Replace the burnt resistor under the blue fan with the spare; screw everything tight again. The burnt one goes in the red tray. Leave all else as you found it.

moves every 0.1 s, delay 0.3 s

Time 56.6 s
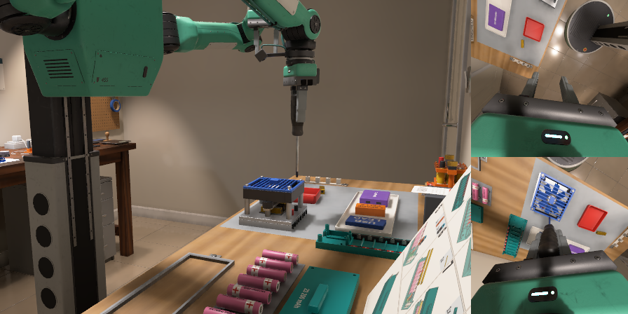C509 R539517492500600500496500600029e473427434 L524472570499600500402499518045e511445657

R502498508500559500500e504489521
R502498508500559500500e504490521
R502498508500559501500e504497516
R502498508499557501500e504502512
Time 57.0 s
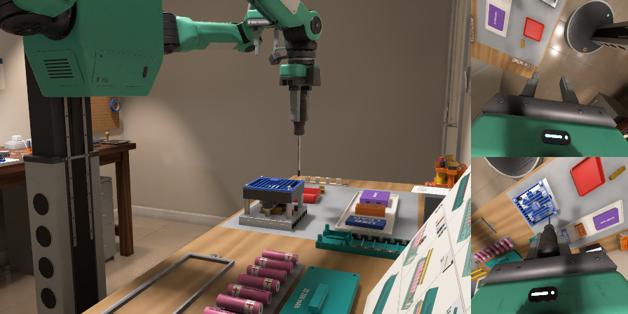C509 R541517496500600500582500558029e475421444 L524472570499600500402499518045e511445657

R502499507499553500500
R501499506499547500500
R500498505500537500500
R499498503500522500500
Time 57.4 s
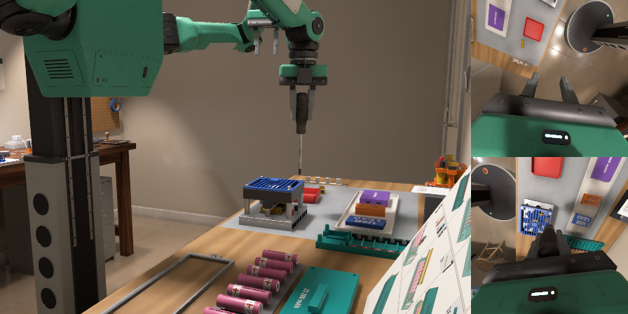C509 R542517500500600500597500476029e476419450 L524472570499600500402499518045e511445657

R499498500
hold
hold
hold
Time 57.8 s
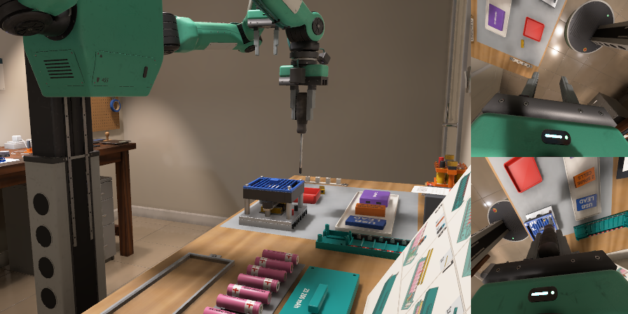C509 R543517501500600500583500444029e476417454 L524472570499600500402499518045e511445657

hold
hold
R499505499500499500500
R500510499500498499500
R499509499500498499500
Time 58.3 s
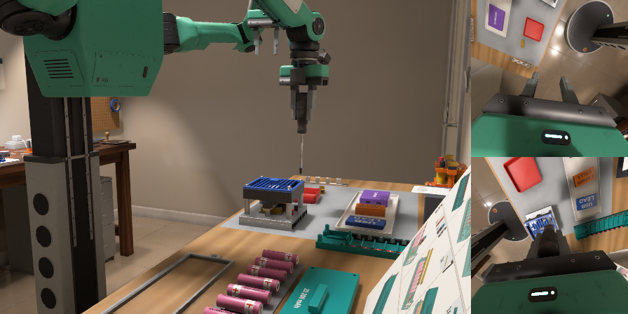C509 R543517501500600500583500444029e476417454 L524472570499600500402499518045e511445657

R498506499
R498505500
R499506500500496500500
R499505500501477500500
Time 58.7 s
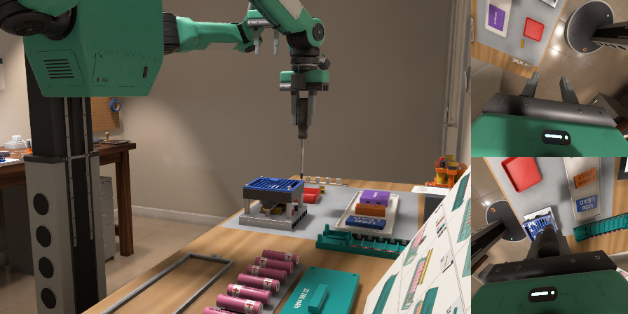C509 R543520501500600500584500446029e477419454 L524472570499600500402499518045e511445657

R498505500501456499500
R498505500502446499500e503527479
R499505499502444500500e503529480
R499505499502445500500
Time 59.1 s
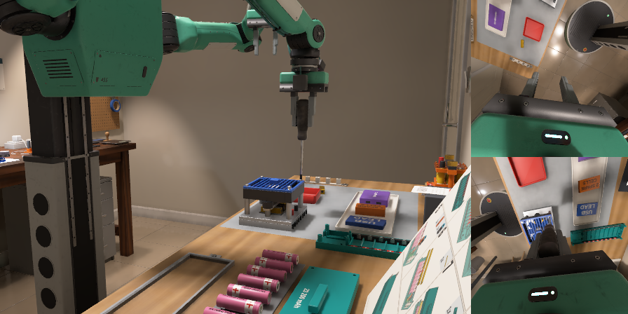C509 R543521501500600499594500467029e477421453 L524472570500600500402500518045e511445657

R498505499502445499500
R498505500502444498500
R498505500502444499500
R499505500501444499500
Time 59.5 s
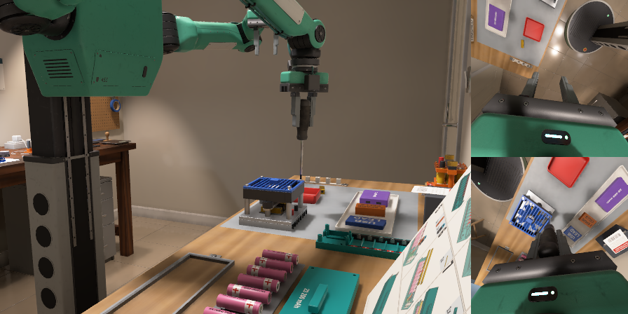C509 R543521501499600499589501546029e478429446 L524472570499600500402499518045e511445657

R499505499502444499500
R499504499502444499500
R499503499502445499500e501512496
R499502500502444499500
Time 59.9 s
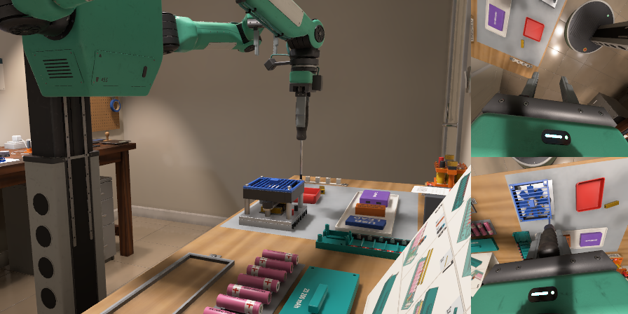C509 R543521501499600499525501597029e478434443 L524472570499600500402500518045e511445657

R499502500502444499500
R499501500502444499500
R499501500502445499500
R499501500502444499500e501508499
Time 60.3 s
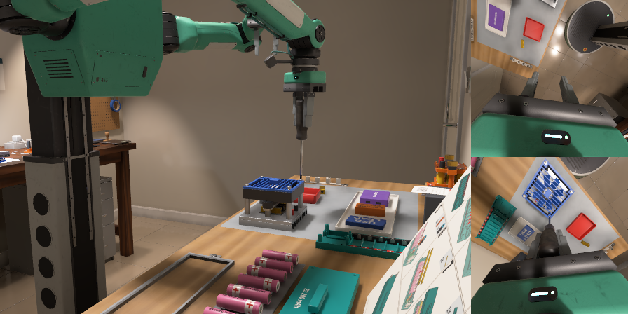C509 R543521500499600499445500584029e478438441 L524472570499600500402499518045e511445657

R499501500502444499500
R500501500502444499500
R500501500502444499500
R500501500502444499500
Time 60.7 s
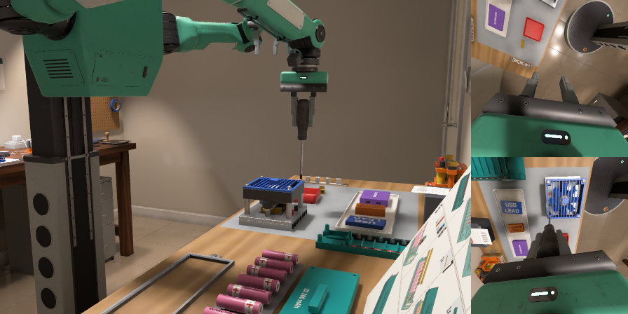C509 R543521500499600499400499506029e478441439 L524472570499600500402500518045e511445657

R499501501502445499500
R499501501502445499500e500507499
R499501501502444499500
R499501501502444499500
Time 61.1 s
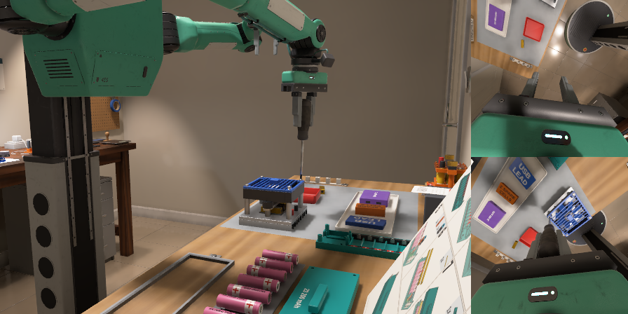C509 R543521500499600499422499438029e478444438 L524472570499600500402500518045e511445657

R499501501501448499500
R499501501501467499500
hold
R499501500501498499500
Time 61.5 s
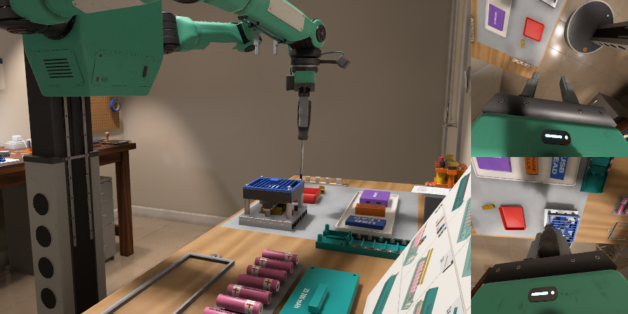C509 R543521500499600499493499400029e478446438 L524472570499600500402499518045e511445657

hold
R499500500
R499497500
R499493500501504499500
R499492500500524499500
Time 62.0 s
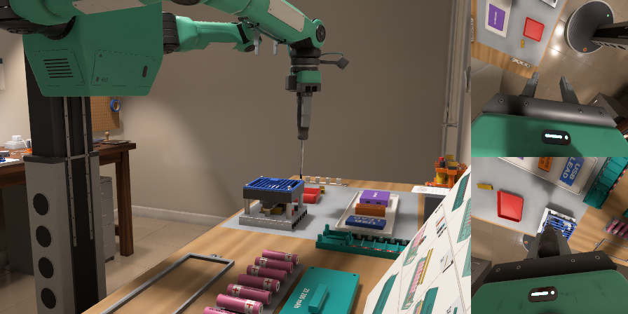C509 R543521500499600499512499401029e478447438 L524472570499600500402499518045e511445657

R498496499500546500500e501494503
R498498499500557500500e501492504
R498498499500558500500
R498499499500558500500
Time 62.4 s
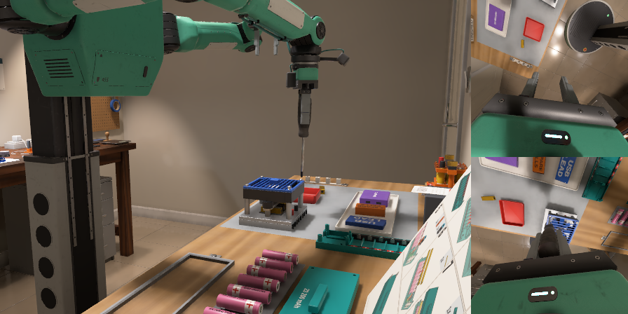C509 R543520500500600500476500403029e477445438 L524472570499600500402499518045e511445657

R498499499500559500500
R498499499499559501500
R498499500499559501500
R498499500499559500500
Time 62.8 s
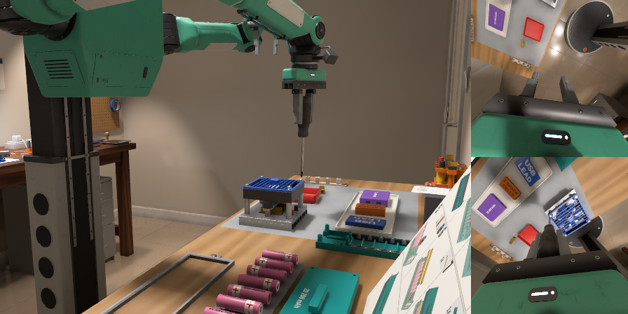C509 R543519500500600500410500457029e477442438 L524472570499600500402499518045e511445657

R497499500499558500500
R497499500500558500500e501491505
R498498500500559500500
R498498499499558500500
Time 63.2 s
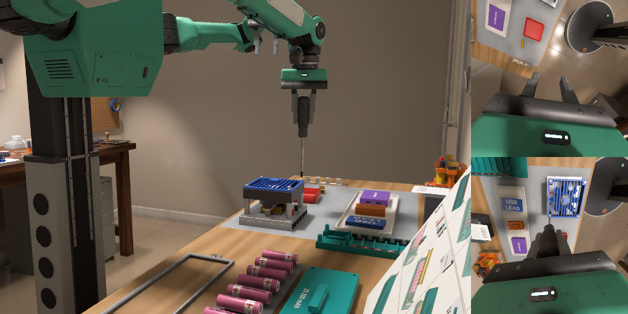C509 R543520500500600500409500542029e477440439 L524472570499600500402499518045e511445657

R498499499499558500500
R499499500499559500500
R498499500500559500500
R498499500500558500500
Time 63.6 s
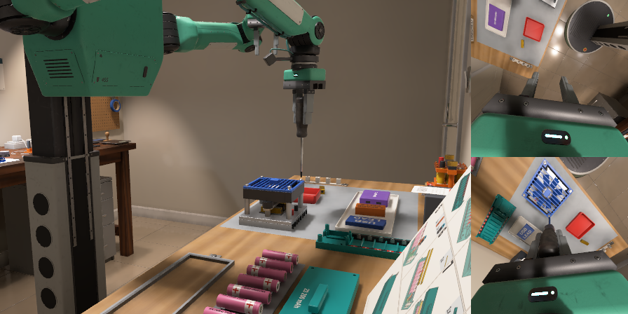C509 R543519500500600500464500593029e477436440 L524472570499600500402499518045e511445657

R499498500499558500500e501490510
R499499500499559501500
R499498500499559501500
R498499500499558500500
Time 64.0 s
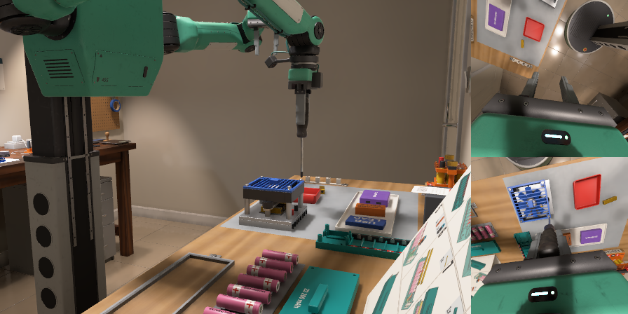C509 R543519501500600500550500587029e477432442 L524472570499600500402499518045e511445657

R498499499499554500500e500488511
R498499499500534500500
R499498499500512500500
R499499500500502500500
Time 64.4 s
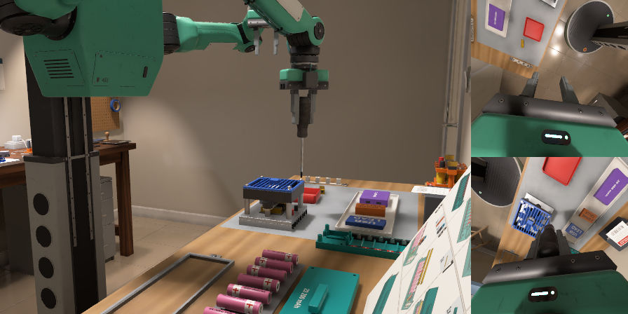C509 R543520501500600500600500508029e477425447 L524472570499600500402499518045e511445657

hold
R498499500
R498502500
R498504500500496500500
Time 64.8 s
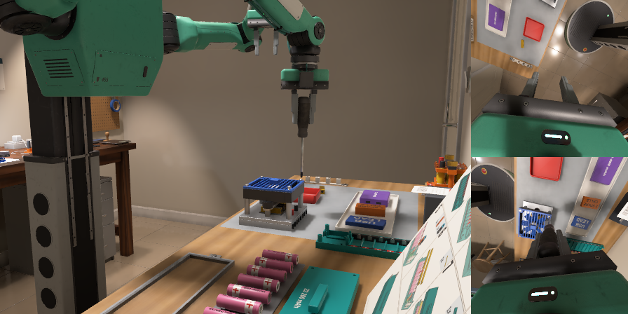C509 R543519501500600500600500496029e477424448 L524472570499600500402499518045e511445657

R498504499501476500500
R498503500501453499500
R498502499502443499500
R498502499502441499500
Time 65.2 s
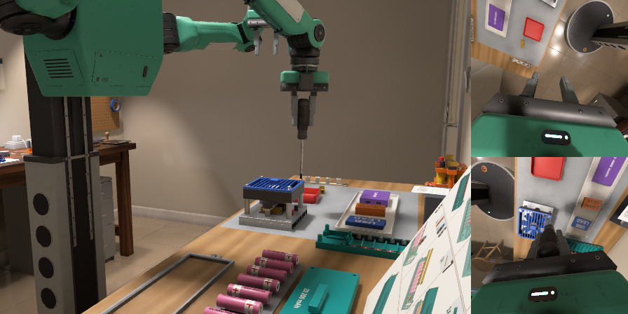C509 R543521501499600499599501512029e478426448 L524472570499600500402499518045e511445657

R499502499502441499500
R499502500501441499500
R499502500502441499500e500511495
R499502499502441499500
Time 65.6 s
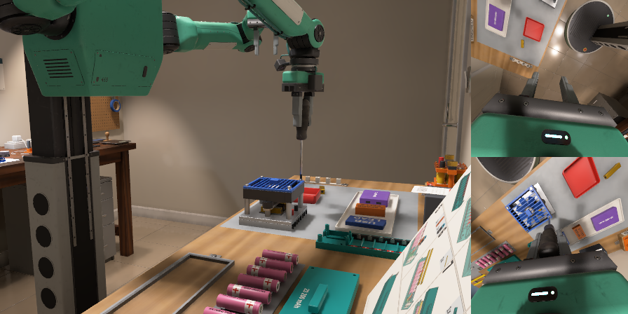C509 R543521501499600499555501583029e478432444 L524472570499600500402500518045e511445657

R499502499502441499500
R499502499502441499500
R499502500502441499500
R500502500502441499500
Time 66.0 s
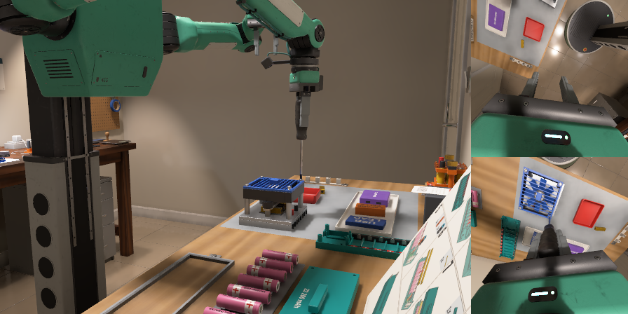C509 R543521500499600499470501596029e478436442 L524472570499600500402499518045e511445657

R500502500502441499500
R500502500502441499500e500510497
R500501500502441499500
R500501500502441499500
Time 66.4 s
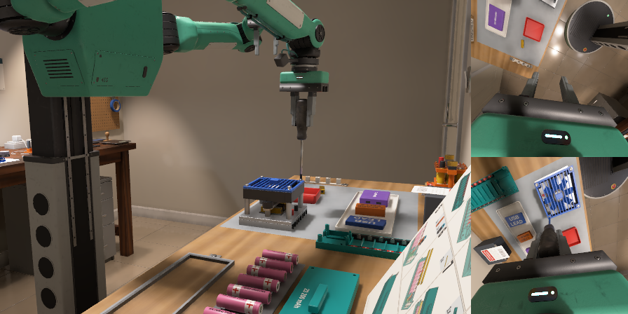C509 R543521500499600499412500548029e478439440 L524472570499600500402500518045e511445657

R499501500503441499500
R499501500503441499500
R499501501502441499500e500506499
R499501501502441499500
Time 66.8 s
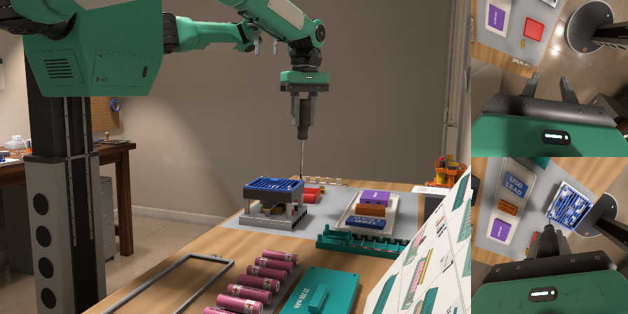C509 R543521500499600499412499452029e478443439 L524472570499600500402499518045e511445657

R499501501502441499500
R499501501502445499500
R499497501501465499500
R499493501501492499500
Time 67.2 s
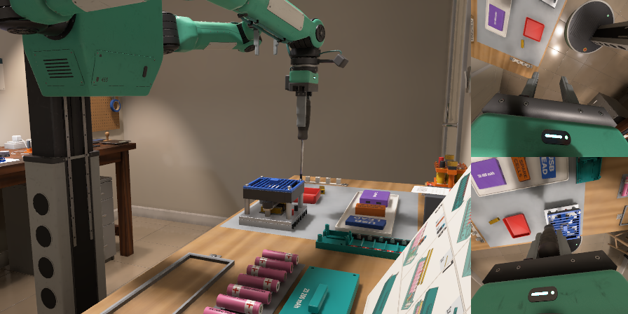C509 R543521500500600499481499402029e478445438 L524472570499600500402500518045e511445657

R499492500501522499500
R498496499500546500500
R498498499500556501500e501494504
R498499499500558501500
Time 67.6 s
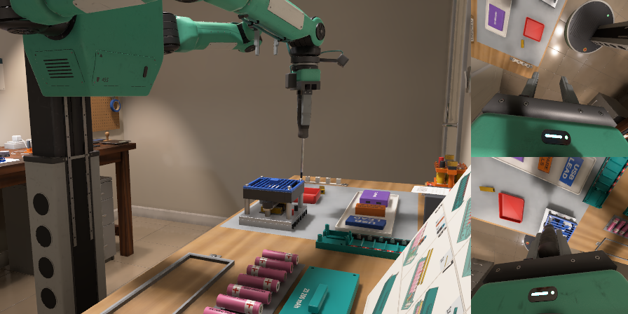C509 R543520501500600500505500400029e477446438 L524472570499600500402499518045e511445657

R498499499499559500500
R498499499499559500500
R498498499499558500500
R498499499500558500500
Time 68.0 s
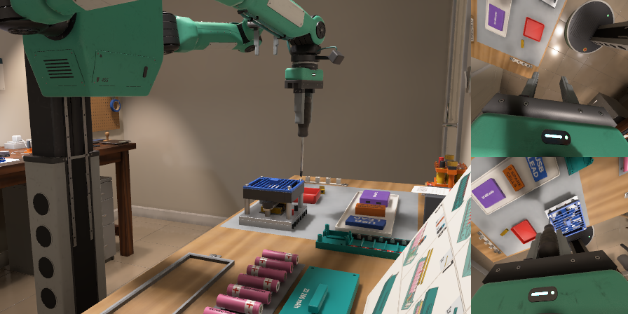C509 R543519500500600500422500438029e477442438 L524472570499600500402499518045e511445657

R497499500500558500500e501494504
R497499499500559500500
R498498500499559500500
R498498500499559501500
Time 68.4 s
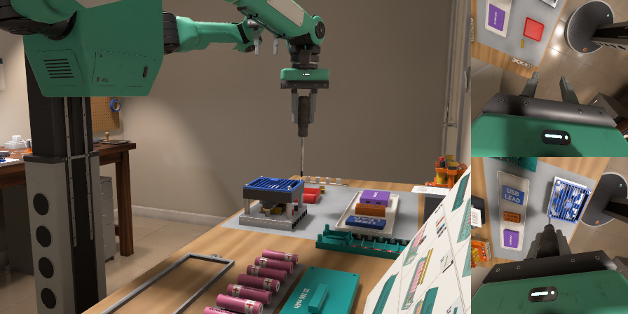C509 R543519500500600500401500510029e477441438 L524472570499600500402499518045e511445657

R498499500500558501500e501491507
R499499499500559500500
R499499499499559500500
R498499500499558500500
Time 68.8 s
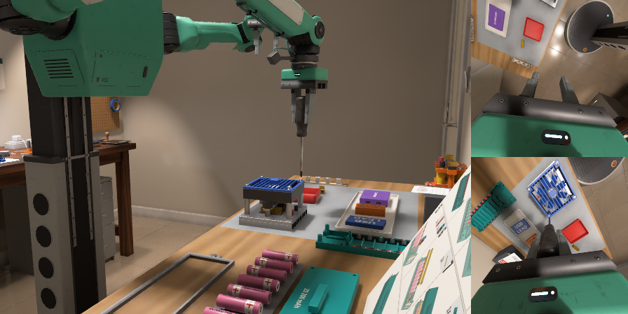C509 R543519501499600500454499589029e477436440 L524472570499600500402499518045e511445657

R498498500499559500500
R498499500499558501500
R499499500499558501500
R499499500499559500500
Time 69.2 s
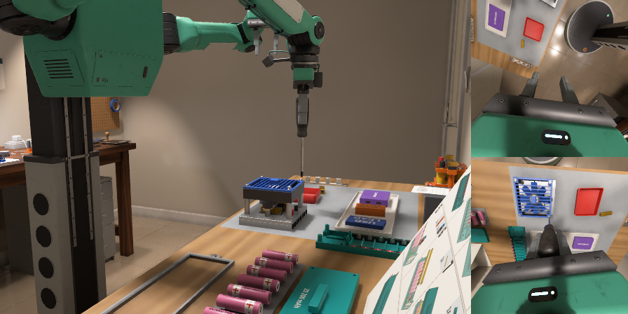C509 R543519501500600500530500595029e477432442 L524472570499600500402499518045e511445657

R498499500499559500500
R498498500500554500500e500487512
R499498499500534500500
hold
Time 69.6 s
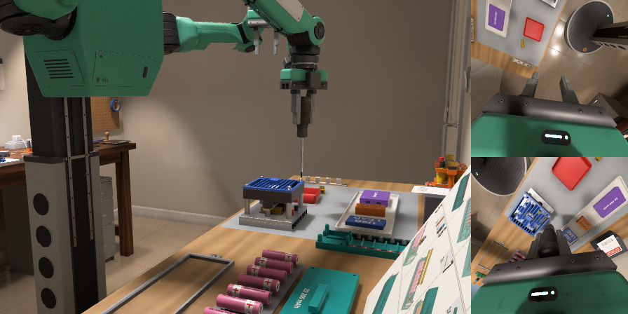C509 R543519501500600500596500527029e477426447 L524472570499600500402499518045e511445657

R498500499500502500500
hold
hold
R498502499
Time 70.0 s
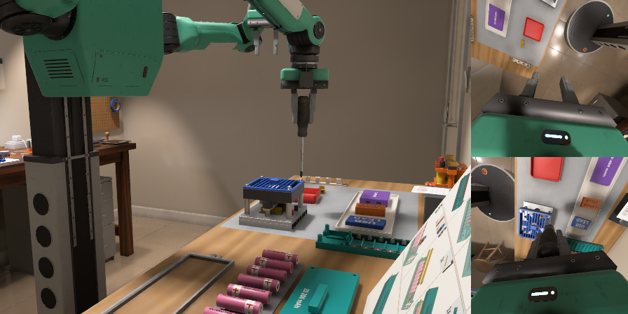C509 R543519501500600500600500497029e477423449 L524472570499600500402499518045e511445657

R498504499500496500500
R498504500500475500500
R498503500501454499500
R497502499501444499500
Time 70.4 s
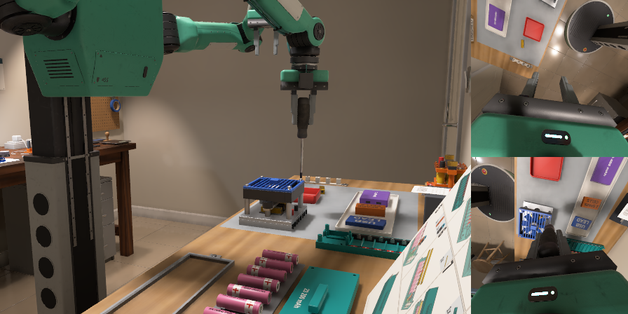C509 R543521501500600500600500499029e477424449 L524472570499600500402499518045e511445657

R498502499501441499500
R499502499501441500500
R499502499501441500500
R498502499502440499500
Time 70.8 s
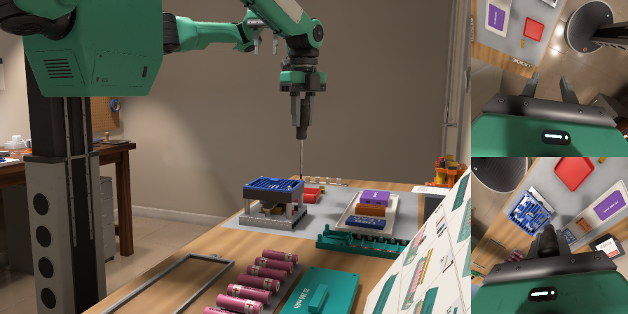C509 R542521501500600500572500569029e477429445 L524472570499600500402500518045e511445657

R498502499502441499500
R499502499501441499500e501511497
R499502499501441499500
R499502499501441499500
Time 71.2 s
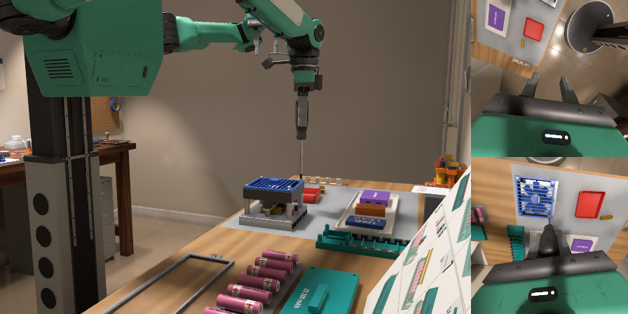C509 R542521500500600500492500600029e478435441 L524472570499600500402499518045e511445657

R499502500501441499500
R500502500502441500500
R500502499502441500500
R499502500502441499500e500510497
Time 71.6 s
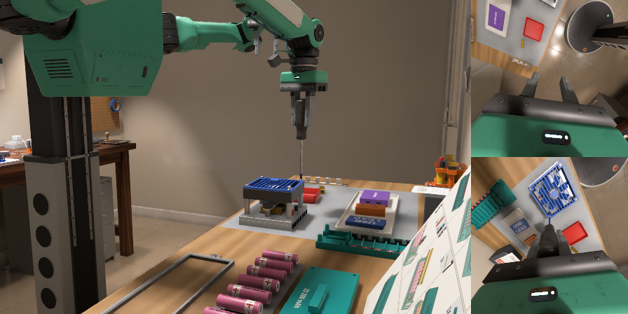C509 R542521500500600499425500566029e478438440 L524472570499600500402500518045e511445657

R499501500502441499500
R499501501501440499500
R499501501501441499500
R499501500502441500500
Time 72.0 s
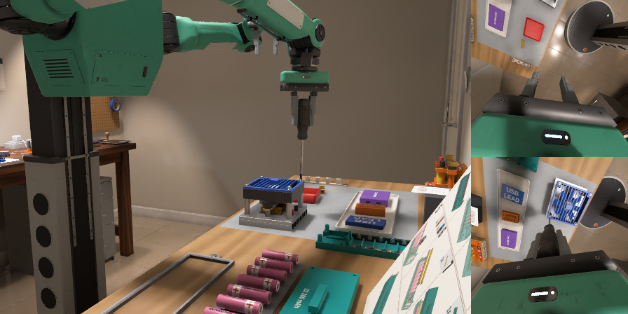C509 R543521500500600499404499473029e478442439 L524472570499600500402500518045e511445657

R499501500502441500500e500508499
R499501501501441499500
R498501501501444499500
R498497501501465499500
